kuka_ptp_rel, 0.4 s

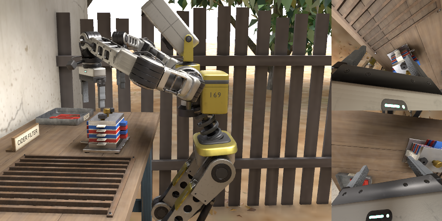R joints 121 44 -91 117 119 -98 61, 337 -146 232, 0 0 -100, -24 97 0, 110. L joints 118 60 -93 107 110 -106 -93, 391 271 229, 0 -1 -100, 60 -80 1, 110. Torso joints 339. Base. Camera 164 1500 461, -2 -98 -21, -100 2 0

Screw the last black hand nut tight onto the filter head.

R: PTP_REL {A1 0.01, A2 -0.06, A3 0.01, A4 -0.02, A5 0.02, A6 0.00, A7 0.05}
L: PTP_REL {A1 0.29, A2 0.87, A3 0.04, A4 -0.75, A5 -0.17, A6 -0.74, A7 3.68}
